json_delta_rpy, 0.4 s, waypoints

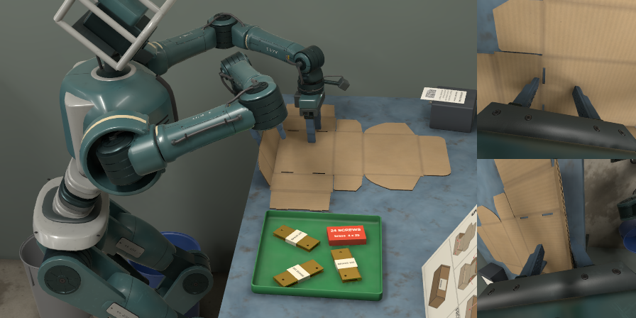R 390 68 72, 39 -8 -92, -91 15 -39, 50. L 519 186 15, 7 -3 -100, -35 -94 0, 66. Base. Camera 204 -1674 1040, 5 86 -51, 100 -8 -4

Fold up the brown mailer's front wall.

{"right": {"position": {"x": 39.1, "y": -13.2, "z": -5.0}, "rotation": {"roll": -7.2, "pitch": 6.2, "yaw": 22.0}, "grip": 0.45}, "left": {"position": {"x": -0.8, "y": 1.8, "z": -14.1}, "rotation": {"roll": 0.5, "pitch": 0.3, "yaw": -0.3}}, "base": {"forward": 0.1, "left": 0.3, "turn_left": 0.0}}
